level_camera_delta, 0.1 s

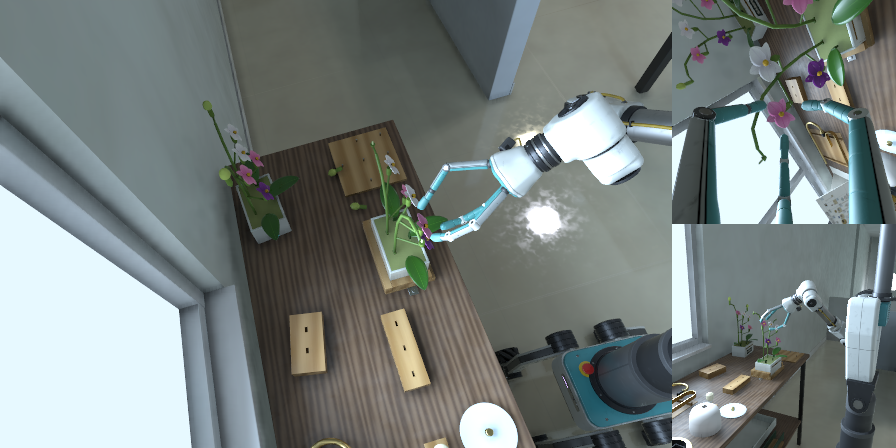R 110 743 388, -74 64 -20, 54 40 -74, 63, tips 0 -38 199, 32 19 199, -33 19 200. Base. Camera 1079, -9 88 47, 99 10 0

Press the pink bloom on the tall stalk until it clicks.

R502500501500501500501t500500500i500500500m500500500 B500500500
